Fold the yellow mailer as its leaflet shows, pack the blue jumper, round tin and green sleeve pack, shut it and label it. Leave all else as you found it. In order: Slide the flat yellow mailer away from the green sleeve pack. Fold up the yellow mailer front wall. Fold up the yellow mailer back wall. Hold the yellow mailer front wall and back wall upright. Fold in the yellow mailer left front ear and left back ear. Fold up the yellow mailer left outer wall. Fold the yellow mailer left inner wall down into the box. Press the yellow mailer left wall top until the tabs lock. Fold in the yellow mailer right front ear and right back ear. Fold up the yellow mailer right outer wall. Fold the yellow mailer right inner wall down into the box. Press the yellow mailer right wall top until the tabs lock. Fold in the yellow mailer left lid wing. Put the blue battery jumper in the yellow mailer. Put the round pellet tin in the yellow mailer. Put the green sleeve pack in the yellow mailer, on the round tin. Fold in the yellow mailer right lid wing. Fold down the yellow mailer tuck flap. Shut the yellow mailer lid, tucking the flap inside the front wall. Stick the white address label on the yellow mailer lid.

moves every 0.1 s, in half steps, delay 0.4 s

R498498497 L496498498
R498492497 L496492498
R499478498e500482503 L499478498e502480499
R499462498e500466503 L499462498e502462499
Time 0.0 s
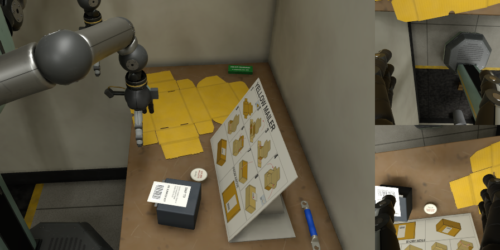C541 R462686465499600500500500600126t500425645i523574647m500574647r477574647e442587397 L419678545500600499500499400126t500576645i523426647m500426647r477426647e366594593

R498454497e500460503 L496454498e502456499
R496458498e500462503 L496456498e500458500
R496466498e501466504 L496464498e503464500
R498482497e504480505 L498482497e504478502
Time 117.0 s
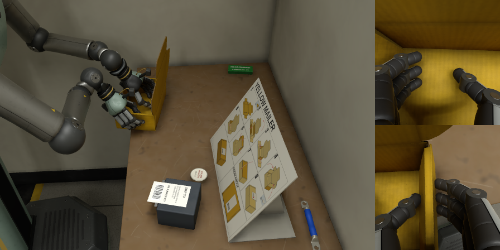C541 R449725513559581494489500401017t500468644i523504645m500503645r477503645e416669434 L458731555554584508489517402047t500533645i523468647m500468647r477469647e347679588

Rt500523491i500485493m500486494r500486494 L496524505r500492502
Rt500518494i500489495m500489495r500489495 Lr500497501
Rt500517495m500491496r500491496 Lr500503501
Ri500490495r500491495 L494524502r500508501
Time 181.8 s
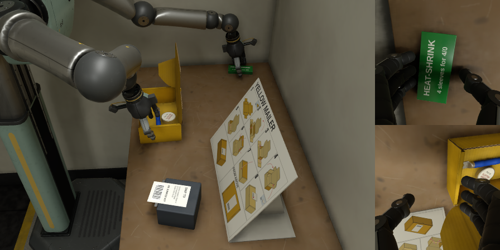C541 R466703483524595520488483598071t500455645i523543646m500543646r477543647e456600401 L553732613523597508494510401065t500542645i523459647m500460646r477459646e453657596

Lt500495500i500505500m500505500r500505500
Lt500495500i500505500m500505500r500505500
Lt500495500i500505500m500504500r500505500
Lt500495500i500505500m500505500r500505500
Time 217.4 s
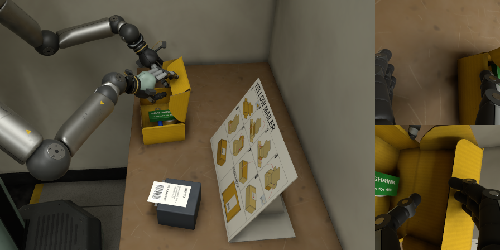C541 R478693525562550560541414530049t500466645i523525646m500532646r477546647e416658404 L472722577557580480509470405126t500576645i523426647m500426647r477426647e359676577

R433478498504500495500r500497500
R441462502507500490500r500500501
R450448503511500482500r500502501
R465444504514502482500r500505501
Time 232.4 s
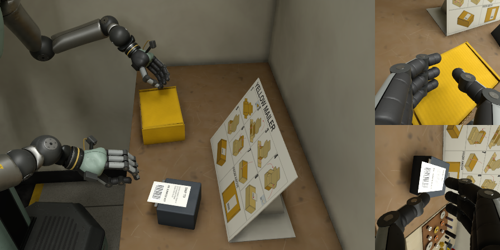C541 R457695422579558516557419512022t500479645i523520646m500519647r477519647e364630340 L473700542568557454453485413017t500531645i523496647m500496647r477496646e354681574

R497514502503500490500 Lt500495500
R495534504506500478500e483556518 Lt500495500
R493546500507500470500e479574526 Lt500495500
R492546496505502466500 Lt500495500
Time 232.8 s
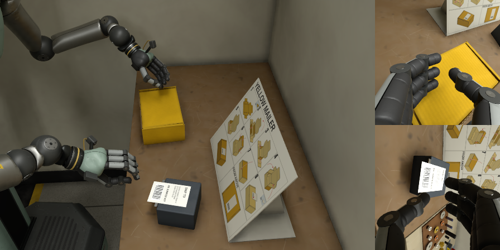C541 R457695422579558516557419512022t500479645i523520646m500519647r477519647e364630340 L473700542568557454453485413012t500526645i523496647m500496647r477496646e354681574

R493550498506502465500 Lt500495500
R494550499506500465500 Lt500495500
R498548501506500468500 Lt500495500
R504542502505502474500 Lt500495500
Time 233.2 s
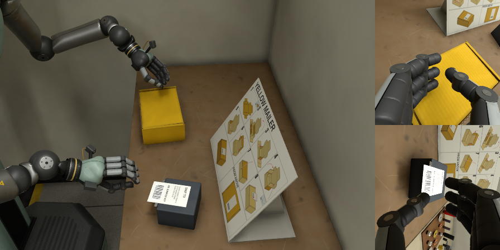C541 R457702422588544518543410508022t500479645i523520646m500519647r477519647e361639343 L473700542568557454453485413007t500520645i523496647m500496647r477496646e354681574

R516536501503502480500 Lt500495500
R531526501503500490500 Lt500495500
R540516500 Lt500495500
R540510500500500500500 Lt500494500
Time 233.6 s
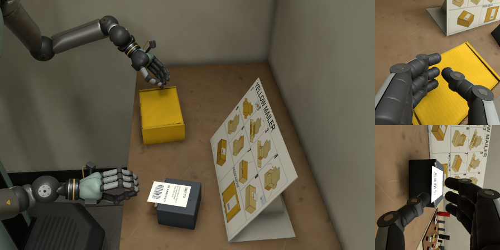C541 R457712423596521519520402504022t500479645i523520646m500519647r477519647e359654352 L473700542568557454453485413001t500515645i523496647m500496647r477496646e354681574

R536504500e527504515 Lt500492496i500504498m500505498r500504499
R534500502 Lt500489495i500506498m500507497r500506498
R524498499 Lt500496497i500502499m500504498r500502499
Lt500498499i500499500m500503498r500499500
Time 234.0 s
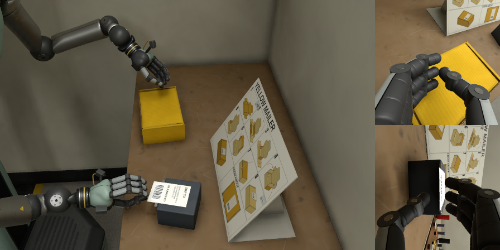C541 R464717423597514519514401502022t500479645i523520646m500519647r477519647e362661359 L473700542568557454453485413000t500510645i523496647m500495647r477496646e354681574

R499498498 Lt500499499i500498501m500503499r500498501
Lm500503499
hold
R499498498
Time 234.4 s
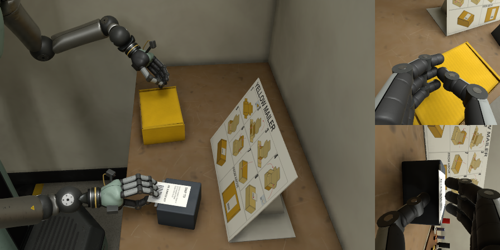C541 R470718424597514519514401503022t500479645i523520646m500519647r477519647e366662361 L473700542568557454453485413000t500508644i523500645m500494647r477499645e354681574

hold
R496496495
R495496494 Lt500497499m500504499
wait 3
Rt500504500i500497500m500496500r500497500
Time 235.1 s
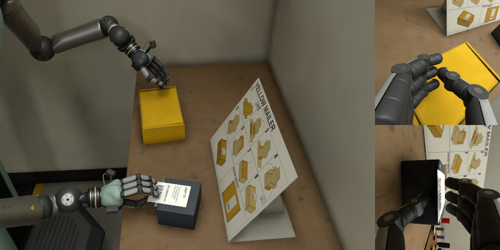C541 R470717423597514519514401503022t500479645i523520646m500519647r477519647e366661361 L473700542568557454453485413000t500508644i523498646m500494647r477498646e354681574

R499498498t500506500i500495500m500495500r500495500
Rm500494500r500495500
Rt500506500i500495500m500494500r500495500
Rt500506500i500495500m500494500r500495500
Rt500505500i500495500m500494500r500495500
Rt500506500i500495500m500494500r500495500
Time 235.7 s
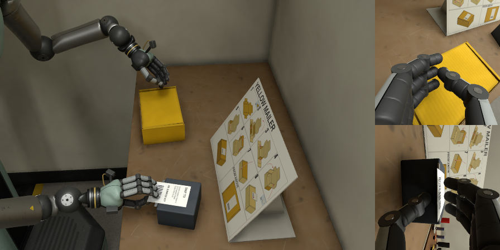C541 R470717423597514519514401503017t500482645i523518646m500517647r477517647e366661360 L473700542568557454453485413000t500509645i523498646m500494647r477498646e354681574

Rt500506500i500495500m500494500r500495500
Ri500495500m500499499r500495500 Lt500498499
Rt500501500i500495500m500500499r500495500
Rt500505497i500498499m500495498r500497498
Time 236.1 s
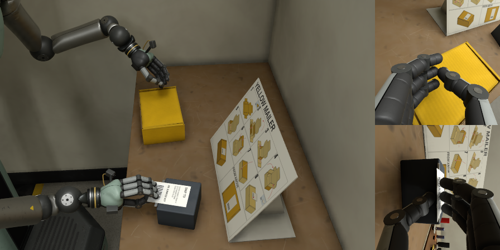C541 R470717423597514519514401503004t500488645i523512647m500510647r477511647e366661360 L473700542568557454453485413000t500509645i523498646m500494647r477498646e354681574

Rt500510495i500496497m500492497r500495497
Rt500514493i500495497m500491497r500494497 Lm500503499
Rr500494497
Rt500512494
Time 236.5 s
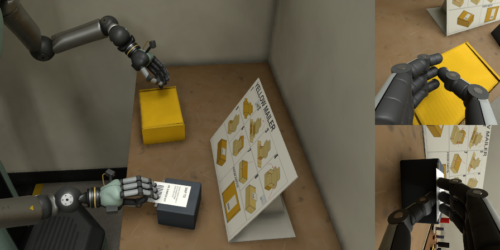C541 R470717423597514519514401503000t500491646i523508647m500508647r477508648e366661360 L473700542568557454453485413000t500509645i523498646m500494647r477498646e354681574

R494490499501500502500i500494497 Lt500497499
R488474501502500506500r500494497
R484460505502500509500
R485452507502500509500i500496499m500491496r500497499
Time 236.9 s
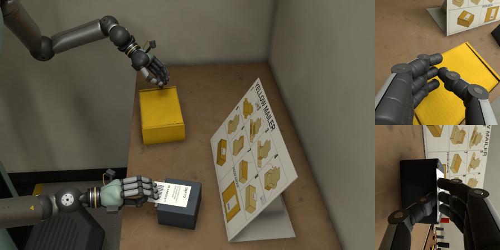C541 R470717423597514519514401503000t500493645i523508646m500507647r477507647e366661360 L473700542568557454453485413000t500509645i523498646m500494647r477498646e354681574

R489452518502500509500i500498500m500490496
R492454536502496506500
R494452558501494504500e521496504
R495450579501492502500e529508518
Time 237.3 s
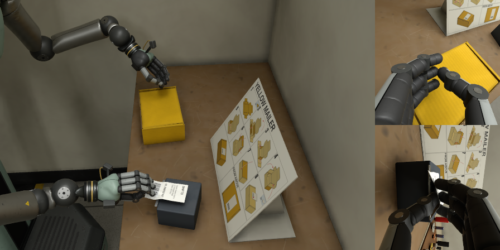C541 R468711424596519519519402502000t500495644i523505645m500508647r477502644e365658357 L473700541568557454453485413000t500509645i523498646m500494648r477498646e354681574

R497452598502490499500m500488495r500499499e534522535
R499456604499490498500e537528545
R498464610499488498500e540532552
R498470612502488499500e541534560
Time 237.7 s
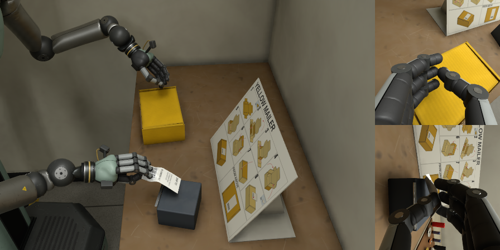C541 R467701434595523522523403502000t500495644i523505645m500508647r477502644e366655355 L473700541568557454453485413000t500509645i523498646m500494648r477498646e354681574

R498482612502488499500e539536568
R500490616500488497500e540534575
R499496614499488498500e538530579
R499498617500488500500e535526582
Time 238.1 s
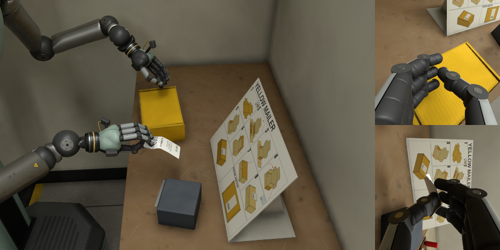C541 R467692458593522530522403503000t500495644i523505645m500508647r477501643e374660364 L473700542568557454453485413000t500509645i523498646m500494648r477498646e354681574

R497500615500488500500e532522584
R497500615500488497500e530518585
R499500617500488497500e530514588
R499500617500486500500e528508589
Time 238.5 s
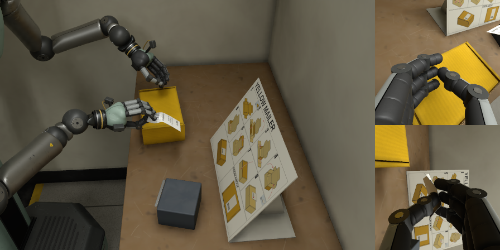C541 R467690485590521538521402505000t500495644i523505645m500508647r477501643e382668380 L473700542568557454453485413000t500509645i523498646m500494648r477498646e354681574

R498498590500490500500e519502568
R496498538
R495498504500498500500
hold
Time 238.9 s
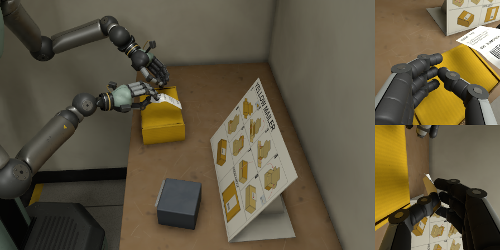C541 R467690511586520546519402507000t500495644i523505645m500508647r477501643e388672399 L473700542568557454453485413000t500509645i523498646m500494648r477498646e354681574

R499498496
R499506498501500502500
R496518498501500504500
R495528496499500506500 L501496494498500504500
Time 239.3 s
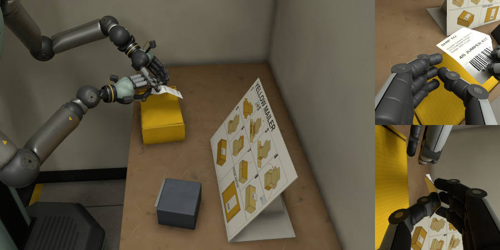C541 R467690520585520549519402508000t500495644i523505645m500508647r477501643e390673408 L473700542568557454453485413000t500509645i523498646m500494648r477498646e354681574

R494530495499500506500 L508496484494498509500
R494530495498500511500 L516496478491496514500
R492528496497500520500 L516494475491496517500
R490526497497500525500t500509496m500487495r500500501 L516494478489496516500
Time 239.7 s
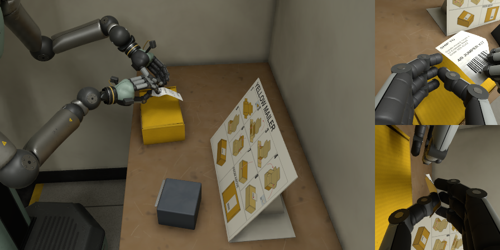C541 R466693520584522549521402508000t500495644i523505645m500508647r477501643e390673408 L473700541568557454453484413000t500509645i523498646m500494648r477498646e354681574

R488524497496498528500 L514494479489496516500
R490522497496498531500e503498498 L513494477492496516500
R493522498495500534500e502500506 L513496477492496516500
R496516498498500527500e497502510 L512500476491498514500
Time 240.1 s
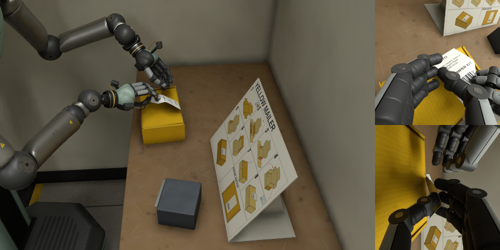C541 R465700519581532549532406509000t500495644i523505645m500508647r477501643e388674408 L477700537562561451458474413000t500509645i523498646m500494648r477498646e361680574

R496506498498500514500 L511504474493498510500
L507510470495498506500
Rm500486494r500499500 L503518468
L500522470
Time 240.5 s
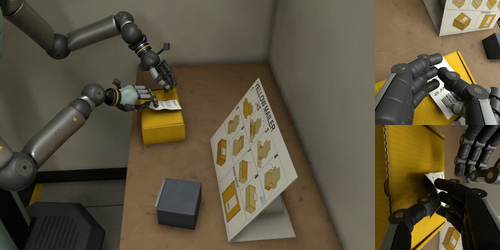C541 R464706519571551548552416512000t500495644i523504645m500507648r477501644e388674407 L480699533557564449465462414000t500509645i523498646m500494648r477498646e370678573

L499526473500500500500
L498526481
L497528490
L498522497
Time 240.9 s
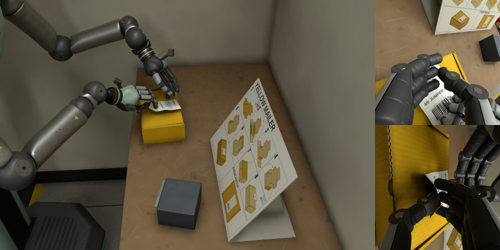C541 R464707519569554548556418513000t500494644i523504645m500507648r477501644e387675408 L482703526554565447467458415000t500509645i523498646m500494648r477498646e374678569

hold
L499502498
hold
hold
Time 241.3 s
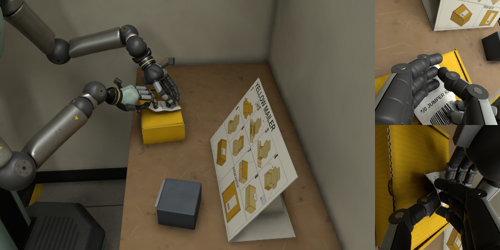C541 R464707519569554548556418513000t500494644i523505645m500507648r477500644e387675408 L482709523554565447468458415000t500509645i523498646m500494648r477498646e372680566

hold
L496502498
L497504500
L499504498
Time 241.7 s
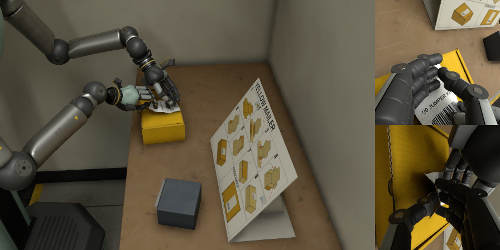C541 R464707519569554548556418513000t500494644i523505646m500507647r477500644e387675408 L482710523554565447468458415000t500509645i523498646m500494648r477499645e372680566

L499502498
L498502497
L498502497
L498502497
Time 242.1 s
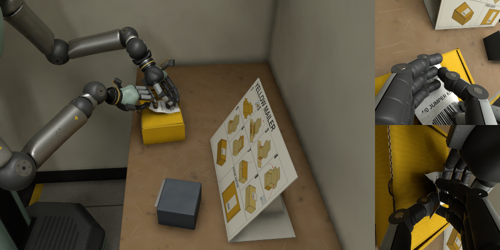C541 R463707519569554548556418513000t500494644i523506646m500507647r477500644e387675408 L482711523554565447468458415000t500509645i523498646m500494648r477500645e371680566

hold
hold
hold
L499502498
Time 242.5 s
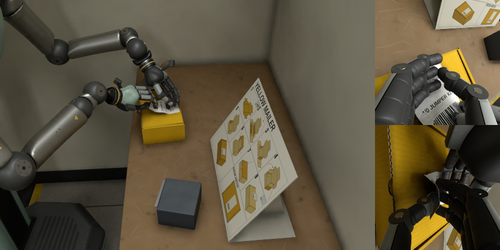C541 R463707519569554548556418513000t500494644i523507646m500507647r477500644e387675408 L482711523554565447468458415000t500509645i523498646m500494648r477500645e371680566

L499504498
hold
L498504497
hold
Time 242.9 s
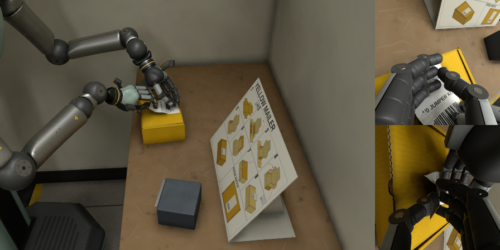C541 R463707519569554548556418513000t500494644i523507646m500507647r477500644e387675408 L482711523554565447468458415000t500509645i523498646m500494648r477500645e371680566

hold
L496504495
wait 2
Rt500505498i500498499m500493497
R497496500t500499500i500499500m500499500 L496506495
Ri500501500m500501500r500501500
R497496500
R497494500498500501500t500499500i500502500m500501500r500502500
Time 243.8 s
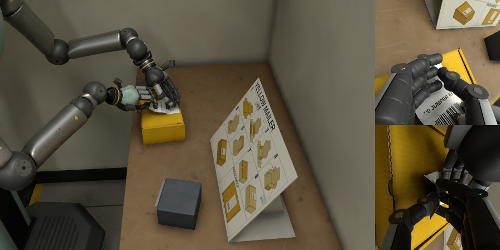C541 R463707519569554548556418513000t500494644i523507646m500507647r477500644e387675408 L482712523554565447468458415000t500509645i523498646m500494648r477502644e371680566

R494494499m500502500r500502500
R484494495t500495500i500505500m500505500r500506501
R472496489t500491499i500508500m500508499r500511501
R466496485t500487498i500511500m500510499r500514501 L498502497
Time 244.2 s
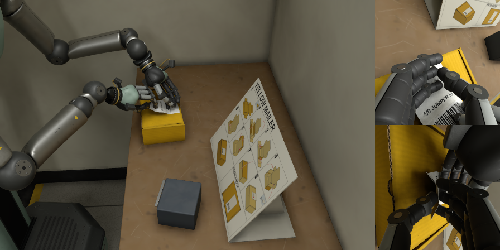C541 R463706519569554547556418513000t500492645i523508647m500508648r477501644e387675408 L482712524554565447468458415000t500509645i523498646m500494648r477503643e371680566

R464494482t500485498i500510500m500509499r500514501
R462492476502500499500t500488498r500510501
R461488472502500496500t500492498i500502500 L499504498
R459482466501500494500t500496499
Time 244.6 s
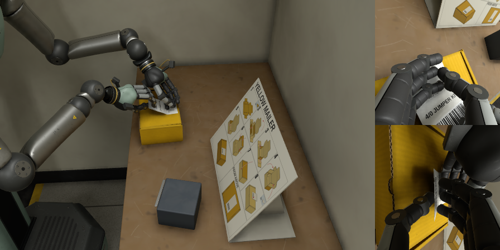C541 R461706518569555547556418514008t500487646i523512646m500512647r477507645e387675406 L482712523554565447468458415000t500509645i523498646m500494648r477505642e371680566

R460478460501500494500e496490458 L499504498
R460478458501500494500t500501500
R464478462500500493500t500502501
R475486477t500504501 L499506498
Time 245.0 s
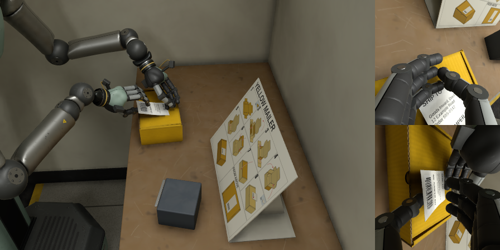C541 R454704514570554548555417513031t500472644i523521646m500521646r477520646e384675400 L482712523554565447468458415000t500509645i523498646m500494648r477505642e371680566

Rt500504501
Rt500504501
Rt500504501
L498504497
